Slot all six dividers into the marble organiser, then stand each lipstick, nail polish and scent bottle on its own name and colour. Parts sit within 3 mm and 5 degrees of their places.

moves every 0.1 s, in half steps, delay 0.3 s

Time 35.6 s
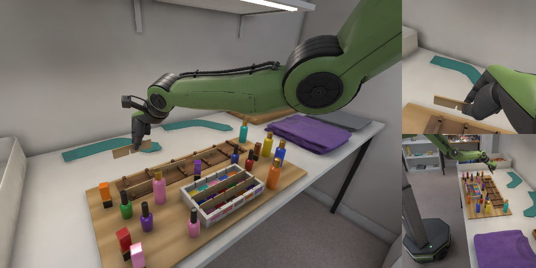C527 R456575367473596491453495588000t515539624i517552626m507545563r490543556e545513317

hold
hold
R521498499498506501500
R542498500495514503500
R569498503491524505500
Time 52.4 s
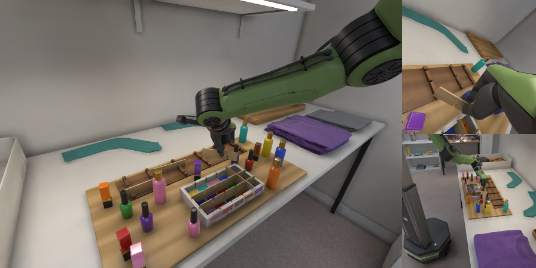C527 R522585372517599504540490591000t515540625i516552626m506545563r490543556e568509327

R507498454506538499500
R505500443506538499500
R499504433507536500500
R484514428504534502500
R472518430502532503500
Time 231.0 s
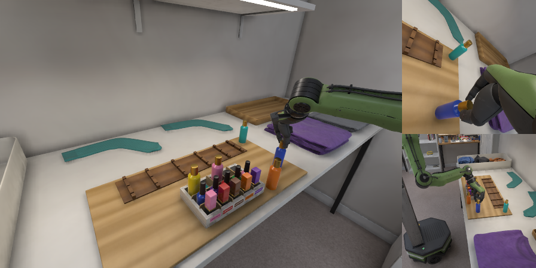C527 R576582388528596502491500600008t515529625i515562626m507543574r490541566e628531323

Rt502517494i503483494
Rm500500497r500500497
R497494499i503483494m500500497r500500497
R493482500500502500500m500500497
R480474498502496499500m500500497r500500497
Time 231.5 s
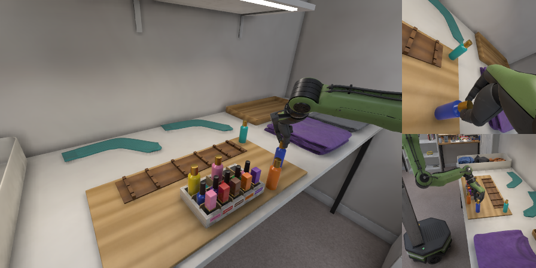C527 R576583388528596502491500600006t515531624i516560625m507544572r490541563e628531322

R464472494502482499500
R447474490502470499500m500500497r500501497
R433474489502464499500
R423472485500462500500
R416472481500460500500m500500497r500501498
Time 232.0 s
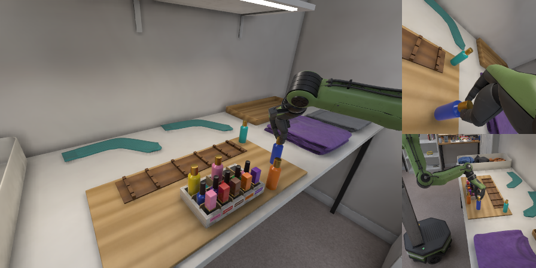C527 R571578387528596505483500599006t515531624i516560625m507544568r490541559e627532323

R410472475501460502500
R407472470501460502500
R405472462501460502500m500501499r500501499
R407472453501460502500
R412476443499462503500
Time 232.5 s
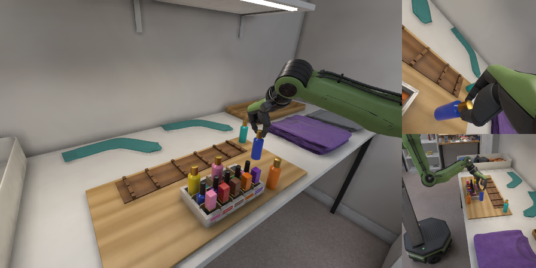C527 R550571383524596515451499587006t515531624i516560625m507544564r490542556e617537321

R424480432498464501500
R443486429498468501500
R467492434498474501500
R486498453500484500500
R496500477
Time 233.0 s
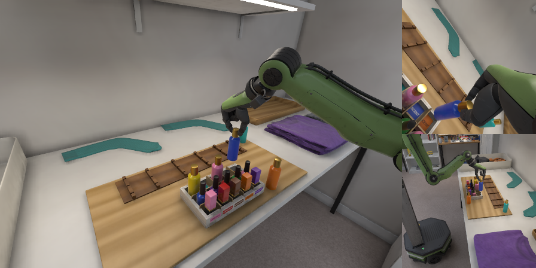C527 R527564368516596523423498564007t515531624i516560625m507545563r490543555e599544310

hold
hold
hold
R499498498500500500500
R500508500
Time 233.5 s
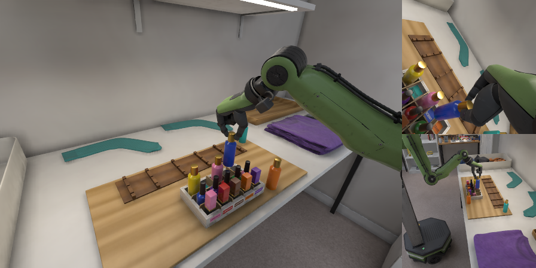C527 R525564362515596524419498558007t515531624i516560625m507545563r490543555e598546306

R498526501500498500500
R498540501500496500500
R498540501
R500538500500498500500
R500536500500498500500
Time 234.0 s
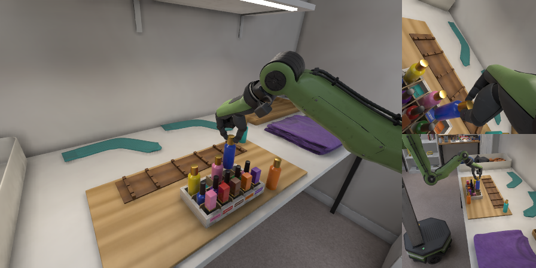C527 R525567363514596524418498557007t515531624i516560625m507545563r490543555e598546305

R499536498500498500500
R499536498500496500500
R499526498
R502512499
R500502500
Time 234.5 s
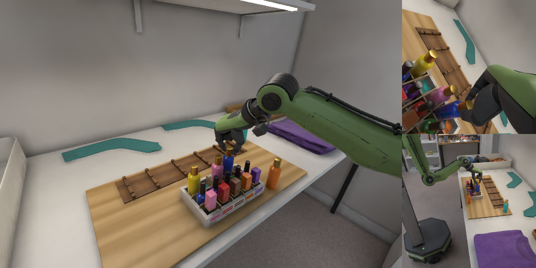C527 R525578363514596524416498555007t515531624i516560625m507545563r490543555e600547302

hold
Rt503516495
Rt501508498i501492498
Rt499500500i500499500
Rt500498500i500501500
Rt500497500i500502500
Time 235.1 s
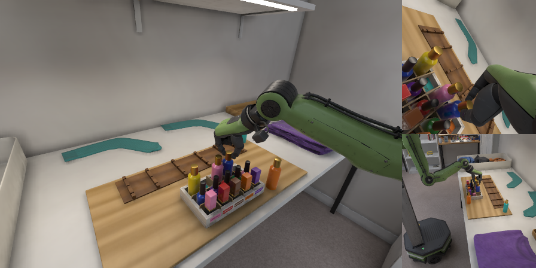C527 R525580363514596524416498554007t515531624i516560625m507545563r490543555e601547302

Rt500497500i500504500
Rt500494500i500508499m500500502r500499503
Rt500496500m500500504r500499505
Rt500498500i499504500m499500506r500499505
Rm499500506r500499505
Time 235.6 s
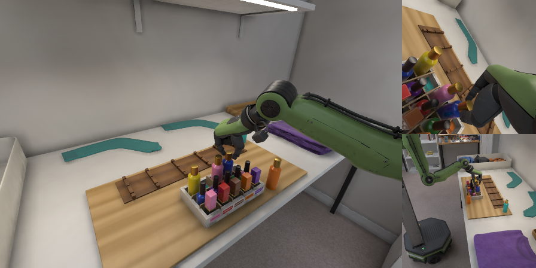C527 R525580363514596524416498554012t515527624i516564626m507545563r490543555e601547302

Rm500500506r500499505
R500492500m500500502r500499504
R500476500500502500500m500500502r500499503
R504462500498506501500m500500502r500499502
R512458500498510501500
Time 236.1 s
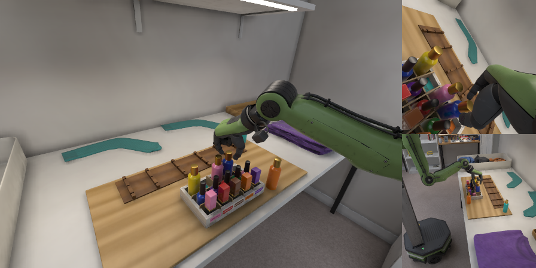C527 R525580363514596524416498554018t515524624i515570626m506544571r490541563e601547302

R527464498498516504500
R547474497497524507500m500499501
R565486496495530508500
R575496497492534507500
R580504496491536505500
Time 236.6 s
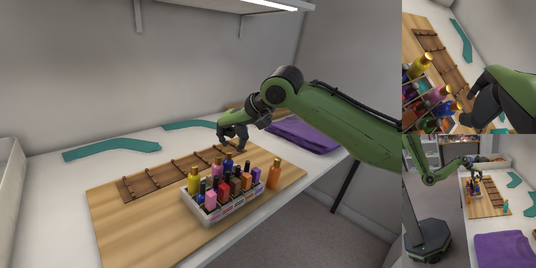C527 R529571362514597521421498562018t515524624i515570626m507544573r490540566e605546305

R580510496493536504500
R579514495493534504500
R574516495494532501500
R563518497494528501500
R549516496497522502500
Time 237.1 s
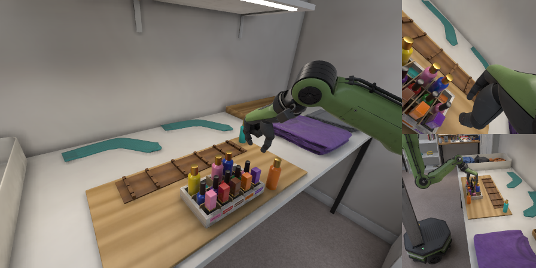C527 R548571361513598511444498583017t515524624i515569626m507543574r490540566e624541308

R531512498498514501500
hold
R503502501500502500500
hold
hold
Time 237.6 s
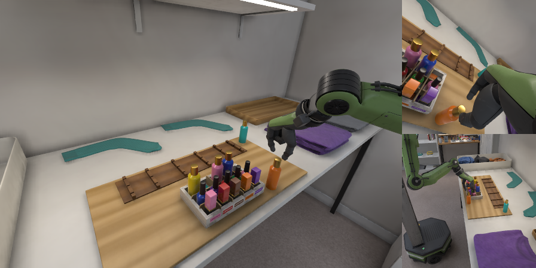C527 R561575359513599505461500592017t515524624i515569626m507543574r490540566e634536309

R500508500502494499500
R499516498502490499500
R499520498500492500500
R500520500
R500524500498496501500
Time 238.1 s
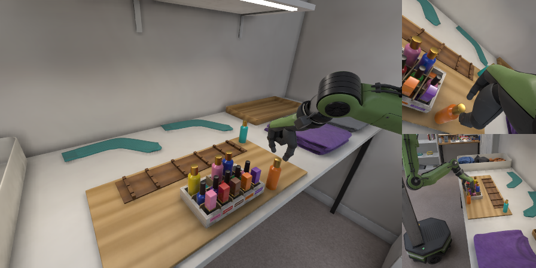C527 R561577360513599506458500591017t515524624i515569626m507543574r490540566e635536308

R500526500500494500500
R500518500
R500506500500498500500
hold
hold
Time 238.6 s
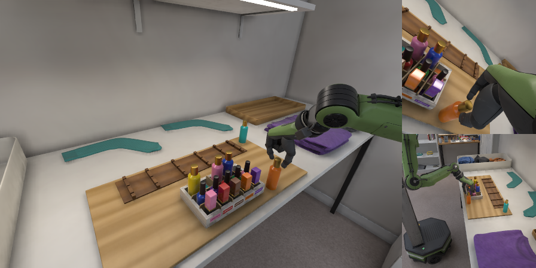C527 R561582360513599506454500589017t515524624i515569626m507543574r490540566e635536307

Rt500504501i500494500
hold
Rt500505500i501493500
Rt500506500i501493500
Rt500506500i501493500
Rt500501499i500497499
Rt500506498i501492497r500500499
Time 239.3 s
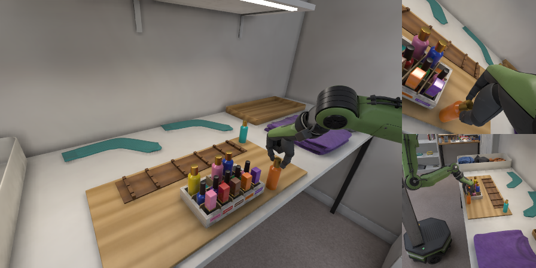C527 R561583360512599506454500589010t515528625i515563626m507543574r490540566e635536306

Rt501513496i502486495m500500497r500500497
Rt502518494i503483494
Ri503484494m500500497r500500497
R498492501500502500500t502518494i503484494m500500497r500500497
R497480502500506500500t501517495m500500497
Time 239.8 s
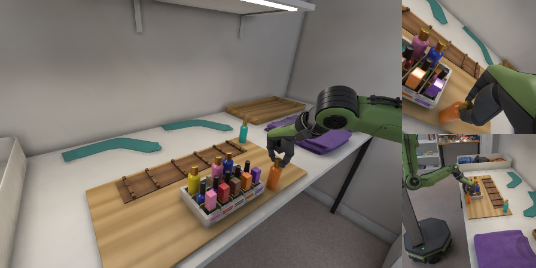C527 R561583360512599506454500589007t515530625i516560625m507543572r490540564e635536306

R487466513502506499500i502483494m500500497r500500497
R474456527505502497500
R459448541505500497500m500500497r500501497
R447444548506502499500
R437444550
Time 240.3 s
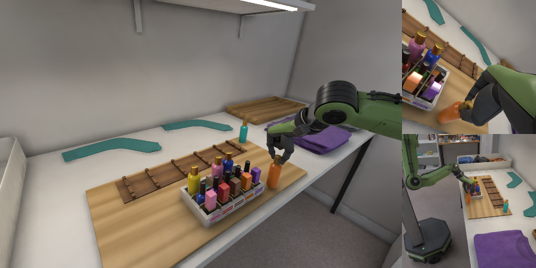C527 R559578361513599507457500590006t515530624i516560626m507543568r490540560e632537309

R428446543501502502500t502517495m500500497r500501498
R427456525498496504500
R431472497498488504500
R445488479497482502500m500501499r500501499
R465496472498482501500
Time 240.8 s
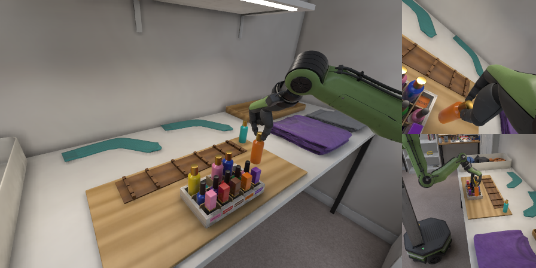C527 R544564373513599509458497590006t515531624i516560626m507544564r490542557e611540317

R480500479500486500500
R493502488
hold
hold
hold
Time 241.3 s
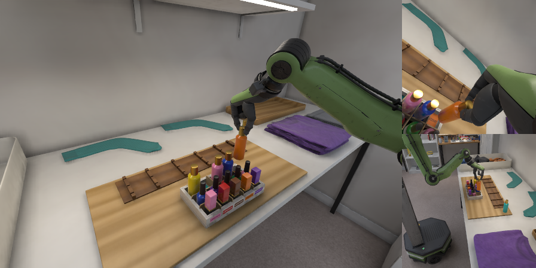C527 R534562369511599509447498585007t515531624i516560626m507545563r490543555e603542314

R499516498501496502500
R497532499501494502500
R498540501
R499536503497500499500
R501534502497500499500
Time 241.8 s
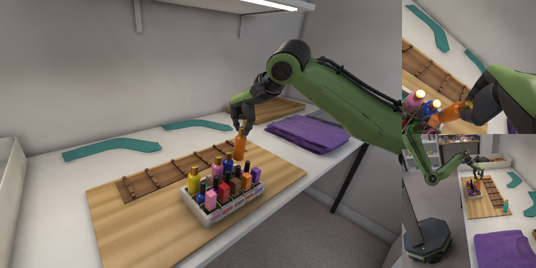C527 R533564369510599510445498583007t515531624i516560626m507545563r490543555e605543312

R500532500500496500500
R500530500
R500530500500496500500
R500528500500496500500
R499528498500496500500
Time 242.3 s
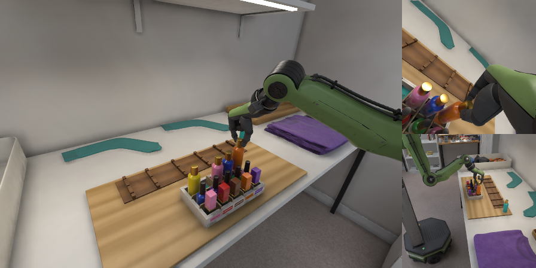C527 R533574369510599509443499582007t515531624i516560626m507545563r490543555e606544310

R499518498
hold
hold
hold
Rt501513497i502487496
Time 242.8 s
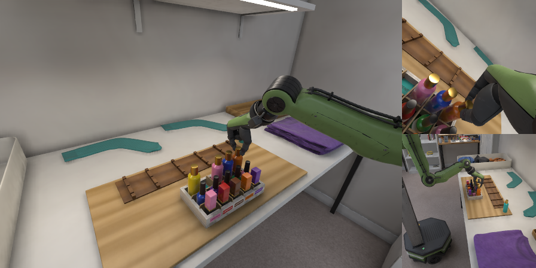C527 R533580369510599509440499580007t515531624i516560626m507545563r490543555e606544308

Rt500504499i501496499
Rt500499500i500501500
Rt500498500i500502500
Rt500497500i499503500
Rt500496500i499504500
Rt500494500i499508500m500501503r500498505
Rt500497500i500506500m500499504r500497506
Rt500499500m499499508r500497507
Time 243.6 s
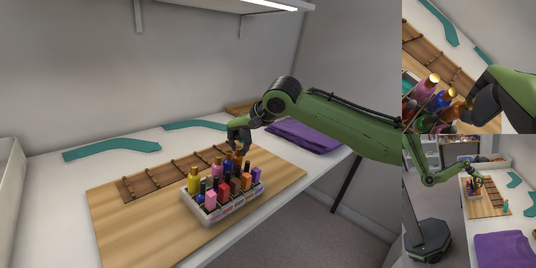C527 R533580369510599509441499580012t515527624i515564626m507545563r490543555e606544308

Rm499500505r500500506
R500496500m500501504
R500482500500502500500i500499499m500500502r500501503
R499466503500504500500m500500502
R502446511500510500500m500500502
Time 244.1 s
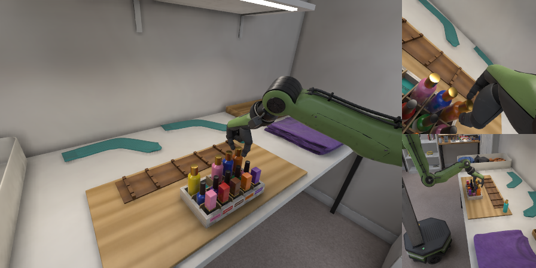C527 R533580369510599509441499580018t515524625i515570626m506544570r490540564e606544308

R506434525502516499500m500500502
R514442555503522498500
R523462582504526495500m500500502
R530486601503530493500m500500501
R532502607500532496500
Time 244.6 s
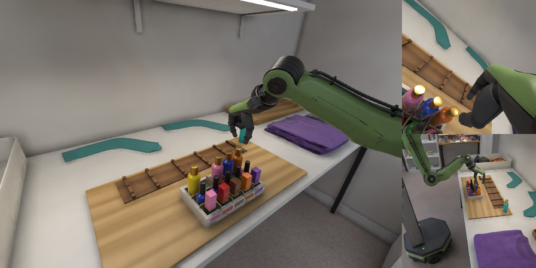C527 R534568372511599509448498585018t515524625i515569625m506544573r490541566e605543313

R532514607499532498500
R532518607499530498500
R532522604499526498500
R533524601498524501500
R532526595500522504500
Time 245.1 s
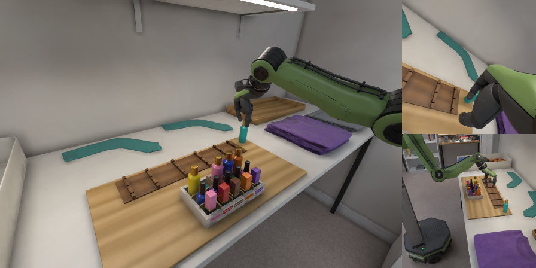C527 R542568400517598505475500597018t515524625i515569625m506544574r490541566e599533330

R530524592501520506500
R528520581500512504500
R523514570502506503500
R518510552
R513504537
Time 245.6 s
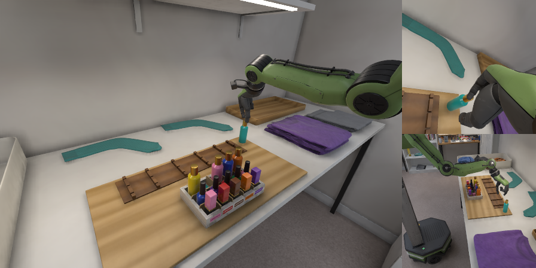C527 R550574424515599500493501600018t515524625i515569625m506544574r490541566e590523341

R508502516
R503500505
hold
hold
R500508500500498500500
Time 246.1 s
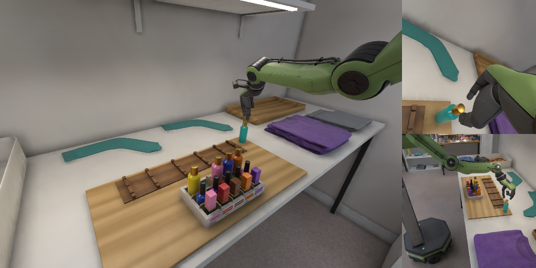C527 R552575433514599501493500600018t515524625i515569625m506544574r490541566e586517345

R500518500499496498500
R499522498500496500500
R497522499500496500500
R499524498500496500500
R500522500500494500500
R500514500
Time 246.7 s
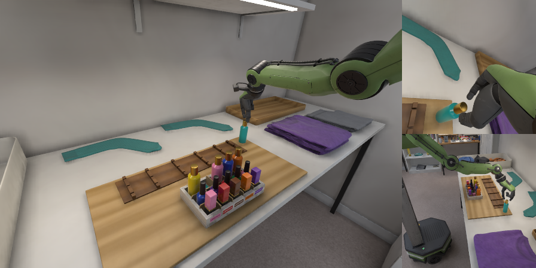C527 R552579433514599501491500600018t515524625i515569625m506544574r490541566e585517345

hold
R499500498
hold
Rt500505500i500497500
Ri500496500
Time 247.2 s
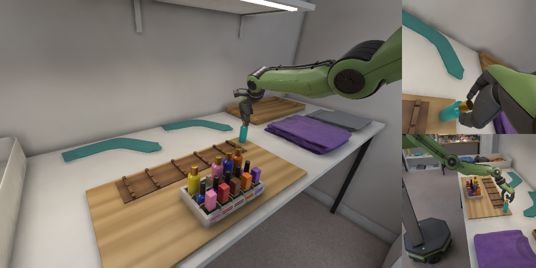C527 R552583433514599502488500599018t515524625i515569625m506544574r490541566e584517345

Rt500505500
Rt500505500i500496500
Rt500504500i500496500
Rt500504500i500496500
Rt500501500i499500500
Rt500507498i501495498m500500499r500500499
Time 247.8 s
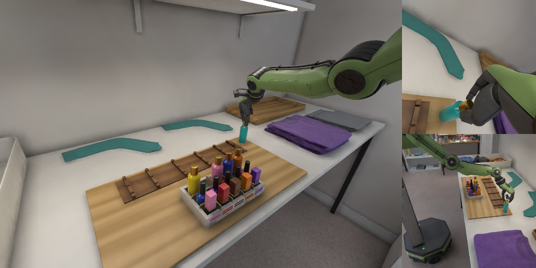C527 R552583433514599502488500599009t515530625i515565625m506544574r490541566e584517345

Rt501513496i502489497m500500497r500500497
Rt501516494i503484495
R500498500m500500497r500500497
R498484497500502500500t501515495i502484495m500500497r500500497
R492468491500504500500m500500497
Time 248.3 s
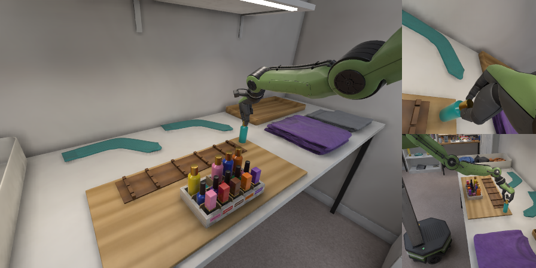C527 R552583433514599502488500599006t515533624i516563625m506544573r490541565e584517345

R477446477m500500497r500500497
R461432463499498498500m500500497r500501497
R448422449499488494500
R442418442498480492500m500500497r500501497
R437418435498478492500
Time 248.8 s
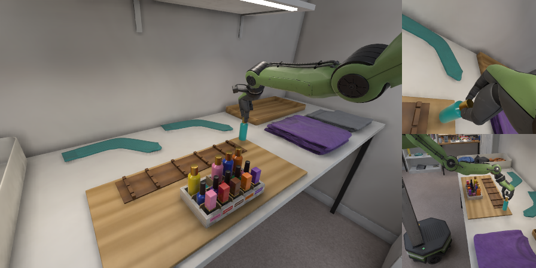C527 R550577431514599501490500599005t515533624i515562625m507544568r490541560e586519343

R440420431500476496500m500500497r500501498
R442424427501476497500
R442426423502474499500
R442430418503472501500
R441436414502472503500
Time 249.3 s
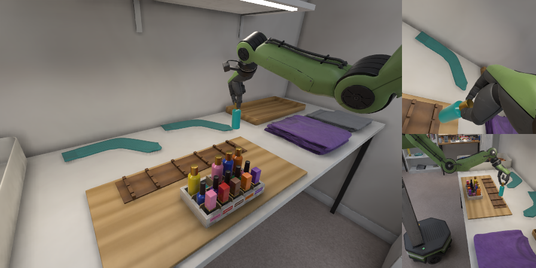C527 R535555414519598504473501596005t515533624i515562625m507544564r490542556e585524339

R444442410502470503500
R446450406502468503500
R447464401499466503500
R449478395498466504500
R452504393496466505500
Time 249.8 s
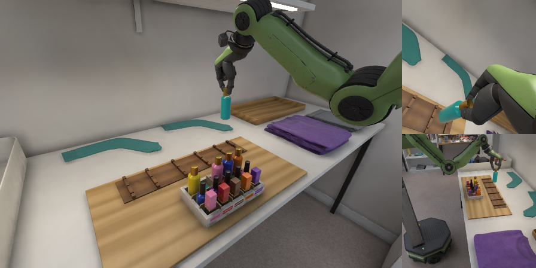C527 R521538393515598512450498586005t515533624i515562625m507544563r490543556e579529332

R459530396495468503500
R468558405494470501500
R480576416496472500500
R491588431498476501500
R498592443498480501500
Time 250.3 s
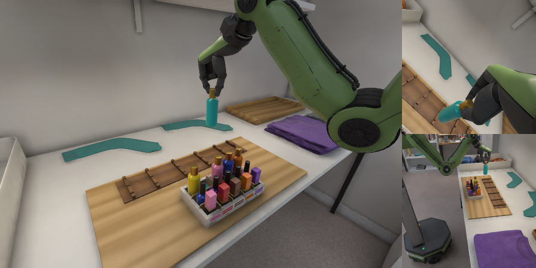C527 R510538367509599513427497568005t515533624i515562625m507544563r490543556e574538316

R503586454498486501500
R505572466500490500500
R503542482
R500516493500498500500
hold
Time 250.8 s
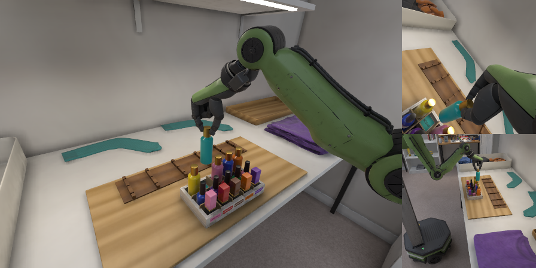C527 R508560352506599513416498554005t515533624i515562625m507544563r490543556e582546299

hold
R501516497
R502534496499500503500
R503544498
R502538499
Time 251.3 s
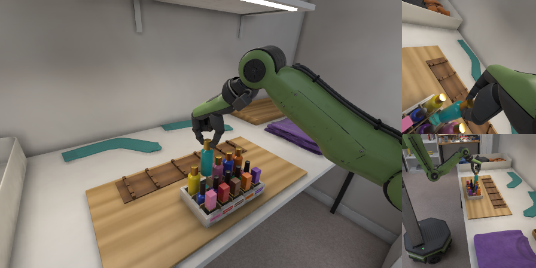C527 R508564351506599513415498553005t515533624i515562625m507544563r490543556e583547297

R500536500
R500536500
R500536500
R500532500
R500520500
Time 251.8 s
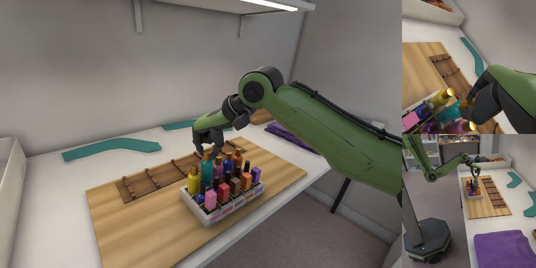C527 R509573350505599513415497553005t515533624i515562625m507544563r490543556e586548295

hold
hold
Rt501511497i502488496m500501500
Rt500504499i500496499m500501500
Rt500499500i500501500m500499500
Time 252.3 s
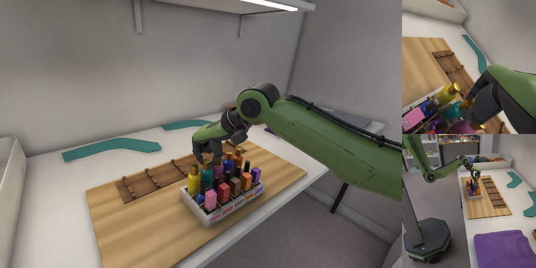C527 R509580350505599513415497552005t515533624i515562625m507544563r490543556e588548294

Rt500498500i500502500m500499500
Rt500497500i500503500
Rt500496500i500504500
Rt500494500i500505500m500500505r500498504
Ri500503500m500499507r500499505
Rm500499507r500500506
Rm499500506r500499506
R500498500m499500502r500499505
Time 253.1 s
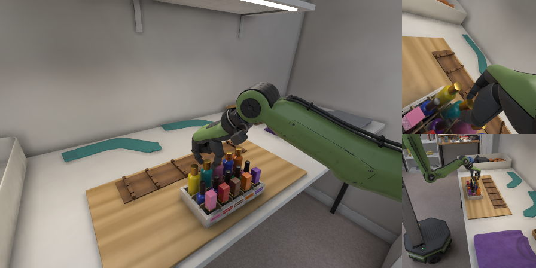C527 R509580350505599513415497552013t515528624i515568625m507544564r490542557e588548294

R500484500m500500502
R500470500m500500502
R502458496498502501500
R509456488498504501500m500501502
R526456470497504502500
